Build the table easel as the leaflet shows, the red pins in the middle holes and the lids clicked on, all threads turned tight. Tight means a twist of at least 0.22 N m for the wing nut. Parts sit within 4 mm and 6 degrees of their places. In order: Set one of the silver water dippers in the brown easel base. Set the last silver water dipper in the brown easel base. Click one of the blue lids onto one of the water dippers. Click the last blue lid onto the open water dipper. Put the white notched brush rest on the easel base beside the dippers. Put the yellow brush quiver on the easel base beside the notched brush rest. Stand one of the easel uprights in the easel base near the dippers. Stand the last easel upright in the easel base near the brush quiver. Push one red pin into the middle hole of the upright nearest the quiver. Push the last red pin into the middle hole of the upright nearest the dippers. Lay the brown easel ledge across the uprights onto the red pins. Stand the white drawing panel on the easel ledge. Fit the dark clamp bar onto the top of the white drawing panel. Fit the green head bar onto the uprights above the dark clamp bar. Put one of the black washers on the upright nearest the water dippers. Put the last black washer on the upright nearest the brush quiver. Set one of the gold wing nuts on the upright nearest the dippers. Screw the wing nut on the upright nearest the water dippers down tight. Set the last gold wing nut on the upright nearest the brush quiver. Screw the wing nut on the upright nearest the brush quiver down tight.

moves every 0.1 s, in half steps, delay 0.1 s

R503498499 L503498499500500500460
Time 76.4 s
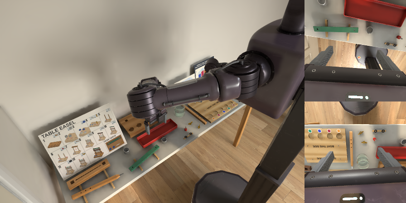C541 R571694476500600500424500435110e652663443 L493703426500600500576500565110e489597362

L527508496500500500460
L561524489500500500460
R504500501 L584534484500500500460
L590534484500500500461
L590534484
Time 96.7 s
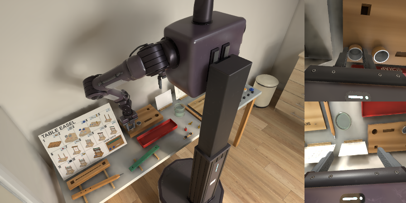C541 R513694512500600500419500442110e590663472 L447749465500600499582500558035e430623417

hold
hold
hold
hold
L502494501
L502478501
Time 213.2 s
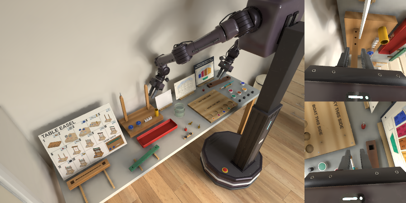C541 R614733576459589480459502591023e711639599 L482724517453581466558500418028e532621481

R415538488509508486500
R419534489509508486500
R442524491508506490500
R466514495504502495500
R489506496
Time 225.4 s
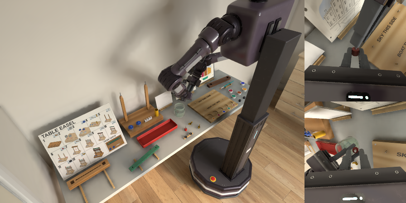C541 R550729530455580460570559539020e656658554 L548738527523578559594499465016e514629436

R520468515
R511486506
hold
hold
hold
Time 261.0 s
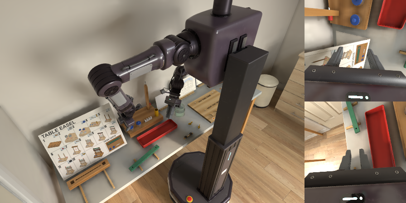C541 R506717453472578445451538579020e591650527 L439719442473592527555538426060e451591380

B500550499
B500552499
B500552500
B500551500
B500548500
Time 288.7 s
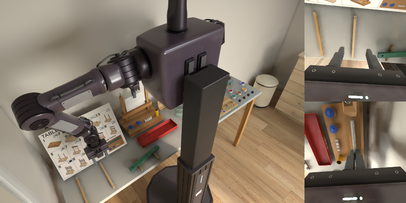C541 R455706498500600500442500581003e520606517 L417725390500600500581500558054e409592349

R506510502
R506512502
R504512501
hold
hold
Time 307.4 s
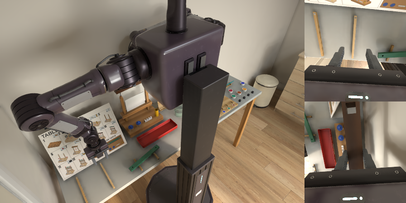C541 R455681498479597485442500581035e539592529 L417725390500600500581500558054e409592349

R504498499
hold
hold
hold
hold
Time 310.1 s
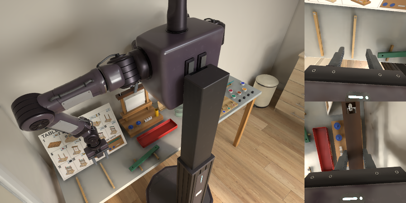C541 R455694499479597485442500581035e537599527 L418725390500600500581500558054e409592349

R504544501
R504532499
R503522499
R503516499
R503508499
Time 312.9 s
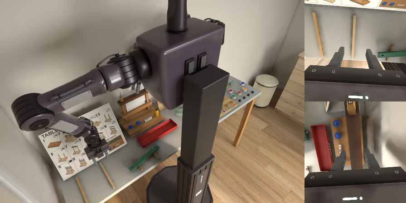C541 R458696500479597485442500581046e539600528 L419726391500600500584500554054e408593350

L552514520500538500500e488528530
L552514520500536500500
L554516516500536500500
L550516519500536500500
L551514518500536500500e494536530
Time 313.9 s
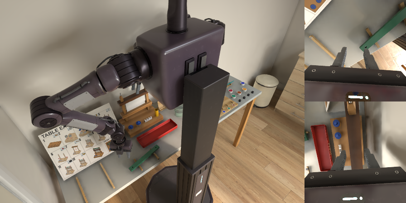C541 R458696500479597485442500581046e539600528 L448736402500600500598500482042e403612370

L551514518500536500500
L550516519500536500500e508540537
L551516518500536500500e511540536
L551516518500536500500e514540541
L549514517500536500500
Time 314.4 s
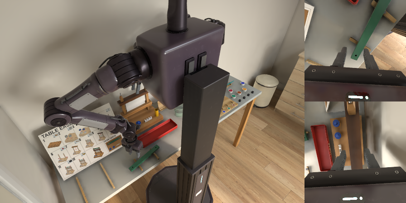C541 R458696500479597485442500581046e539600528 L462740407500600500586500449042e406624381

L543512517500530500500
L534510512500524500500
L526506509500518500500
L520506505500514500500
L512502502
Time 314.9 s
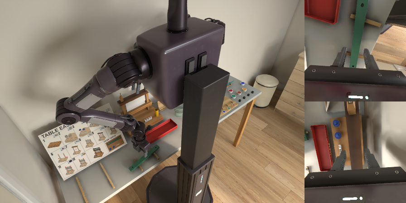C541 R458696500479597485442500581046e539600528 L471743411500600499572500431042e408629388

L506500500502502501500
hold
hold
L502520501
L505542504
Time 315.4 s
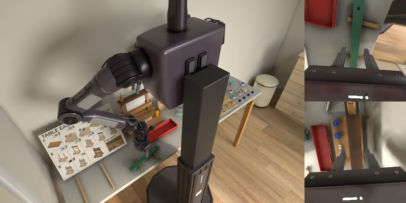C541 R458696500479597485442500581046e539600528 L472744411500600500569500428042e410631390

L505548504
L504542501e514520520
L502532501
L500522500
L501512498
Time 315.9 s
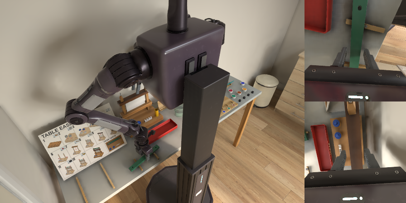C541 R458696500479597485442500581046e539600528 L473755412500600500569500428042e414637393

hold
L503500499
hold
L502498501500500500460
L503498499500500500460
L503500499500500500460
hold
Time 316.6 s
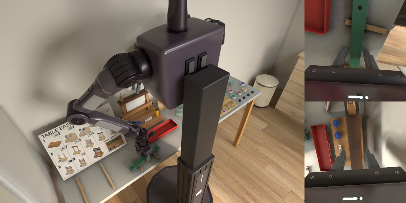C541 R458696500479597485442500581046e539600528 L473756412500600500570500428042e414637394

L500498500500500500467
hold
hold
L503500499
hold
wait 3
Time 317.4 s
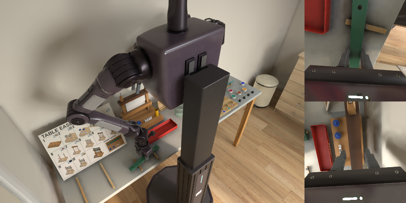C541 R458696500479597485442500581046e539600528 L473757412500600500570500428025e414637393

hold
R535498472 L502476501
R569498446e540498512 L497452501
R585500438 L484438509
R587504445 L469432521500502500500
R591514462 L455430531500504500500e465448486
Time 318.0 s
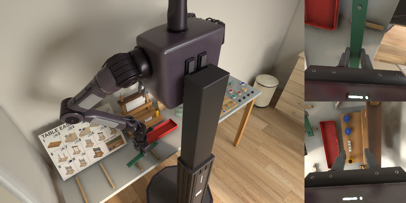C541 R474697488479597485442500581046e550600530 L469744415500600500569500428025e408629389

R593520481 L446428534500506500500e468446489
R595528501 L443428537
R595532514 L445428536497504501500
R593534517 L446428534497504501500
R593534517 L448428535499504502500
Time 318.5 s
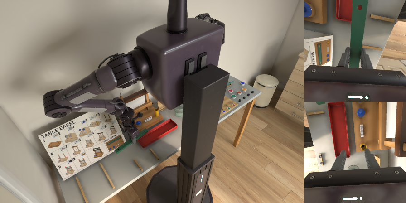C541 R497703488479597485442500581046e568602531 L455726424500600500566500425025e402617386

R593534517e584494482 L458430547500504500500
R593534517e579488479 L473434560500504500500
R593534519e580494470 L490442573500504500500
R593536519e586504460 L504450582499504502500
R593536519 L511452584499504502500
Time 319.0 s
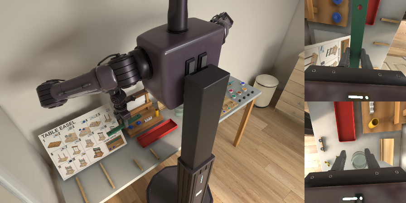C541 R525714494479596485442500581046e597601522 L447707443500600500563500422025e399609394

R589532518 L515450586500504500500e505482589
R554518508 L513450585e508462594
L509450584500502500500e513442598
L508452581500504500500e517432591
L507450583500504500500e525442581
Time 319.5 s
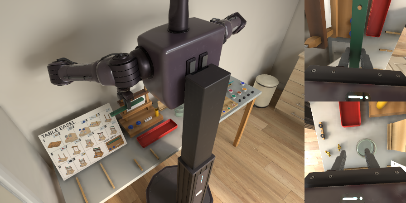C541 R537719496479596485442500581046e606599517 L450693467500600500560500420025e402597419

R499498497 L510450582500504500500e527446569
L512454576e530456559
L509466554502502501500e522474539
L504478531e515476524
L499490510
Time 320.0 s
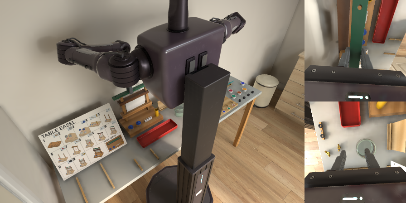C541 R538719496479596485442500581046e606599517 L453684484499600499558500419025e408588432

hold
L499500496
hold
hold
hold
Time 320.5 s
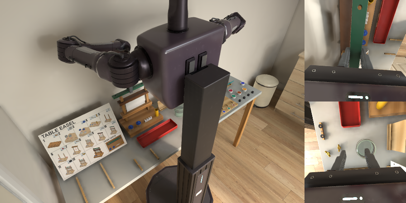C541 R537719496479596485442500581046e606599517 L453683485500600500558500419025e409586434

hold
R498498495 L498498495
L496498494
hold
R499500497
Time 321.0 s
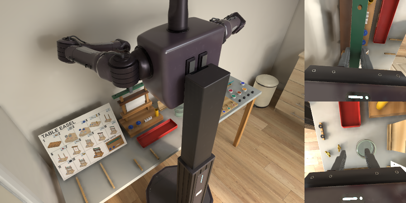C541 R537719496479596485442500581046e606599517 L452683485500600500558500419025e408586433

hold
hold
L506500515
L509502530
L510502537
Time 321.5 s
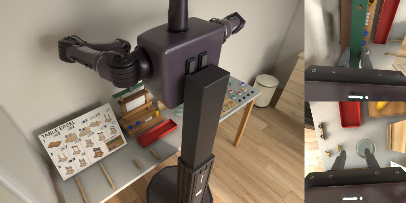C541 R537719496479596485442500581046e606600517 L453683489500600500558500419025e410586436

L512500540
L510500539
R499498496 L509500535501502498500
L506500519
L501498503502500501500
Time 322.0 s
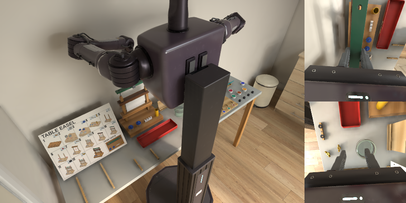C541 R537719496479596485442500581046e606600517 L456683499500600499558499418025e415587442

hold
hold
L499502497
L499506497
L499508497
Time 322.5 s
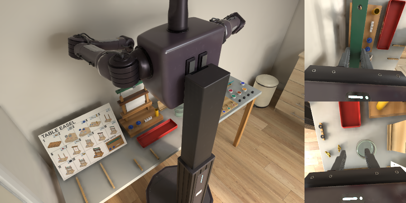C541 R537719496479596485442500581046e606600517 L456684499500600500558500418025e416587443

L499510497
L499510496
L499510496
hold
hold
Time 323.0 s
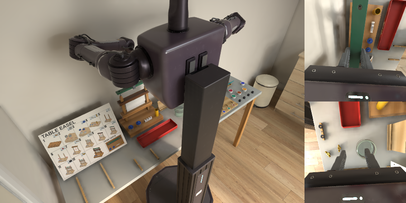C541 R537719496479596485442500581046e606600517 L456686499500600500558501418025e416588443

hold
L499492496
L498476493e502474501
L497470484e501458498
L495474471e493468489
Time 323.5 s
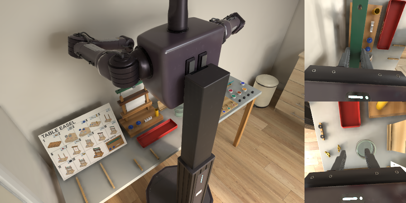C541 R537719496479596485442500581046e606600517 L455682498500600500558500418025e416583442

L493484459
L489494452
L487500451
L488500454
L493498472
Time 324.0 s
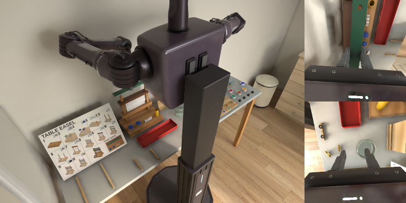C541 R537719496479596485442500581046e606600517 L453681486500600500558500418025e409582434

L498498489
hold
hold
hold
hold
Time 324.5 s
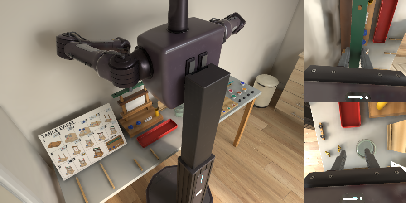C541 R537719496479596485442500581046e606600517 L453680485500600500558500418025e409581434

L504502514
L508508532
L512510540497500501500
L512508540
L510508537
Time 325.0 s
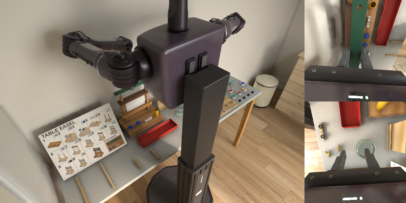C541 R537719496479596485442500581046e606600517 L454682493499600499558499418025e413583439

L508508532
L504504518
hold
hold
hold
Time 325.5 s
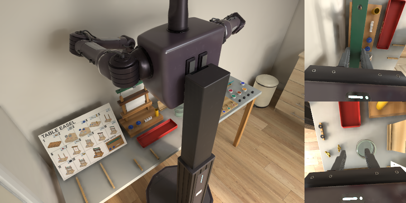C541 R537719496479596485442500581046e606600517 L456684499499600499558499418025e417584444

L501502496501500503500
L501504496
L501508496499500502500
L499510497
L499510497
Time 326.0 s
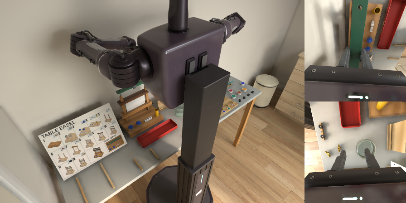C541 R537719496479596485442500581046e606600517 L456686499498600499558500418025e418585445

L498512495
hold
hold
hold
hold
L498506495
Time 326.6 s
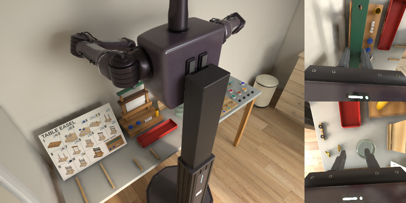C541 R537719496479596485442500581046e606600517 L456687499499600499558500418025e418586445

L498514495
L499516496
L499516496
L498518495e509504510
L498522493
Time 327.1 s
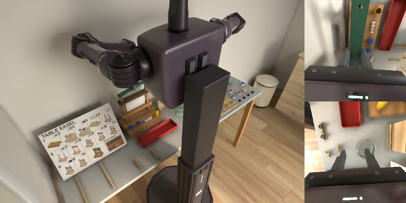C541 R537719496479596485442500581046e605600517 L456689499498600500558501418025e419587446

L496524492
hold
hold
hold
L499506491
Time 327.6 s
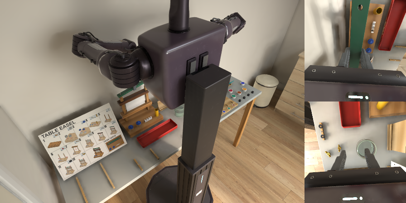C541 R537719496479596485442500581046e605600518 L456689499498600500558501418025e419587446

L499488491
L498470495
L500458494
L500464483
L496472473
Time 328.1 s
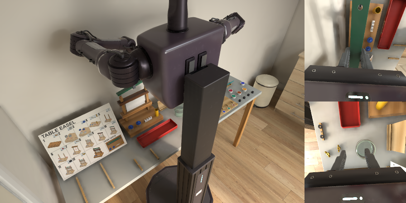C541 R537719496479596485442500581046e606600517 L456684499498600499558500418025e418584445

L492484463
L487496453
L486500449
L487500451
L493500470
